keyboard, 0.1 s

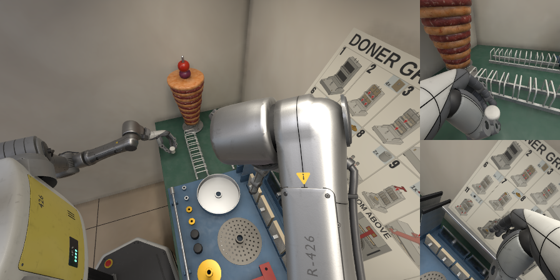R 126 388 234, 0 100 0, 88 0 47, 104, tips 9 -10 133, 25 112 135, 7 113 135, -11 113 131. L -241 835 674, 42 85 -31, -59 0 -81, 23, tips 15 -31 134, 25 -71 136, 6 -70 135, -12 -64 132. Base. Camera 899, -3 75 66, 100 4 0

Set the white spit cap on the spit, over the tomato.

L> d1 r22 w5 x15
